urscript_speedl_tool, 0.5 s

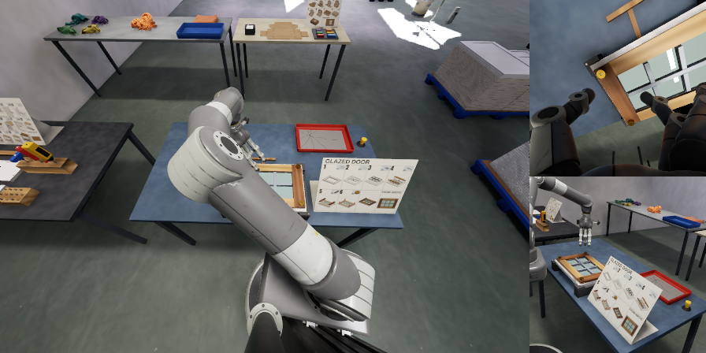R -125 652 547, -1 100 1, 85 1 -53, 79, tips 0 -52 176, 30 125 157, 0 50 178, -30 125 157. Base. Head 11 57. Camera 1680, 0 84 54, 100 0 0

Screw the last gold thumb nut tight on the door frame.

speedl(in_tool([-0.026, 0.209, -0.160, 0.00, 0.00, -0.68]), a=5)
rq_move(119)
set_thumb([0.000, 0.000, 0.000])
set_index([0.000, 0.000, 0.000])
set_middle([0.000, 0.000, 0.000])
set_ring([0.000, 0.000, 0.000])
set_base([0.000, 0.000, 0.000])
set_head([0.00, 0.00])
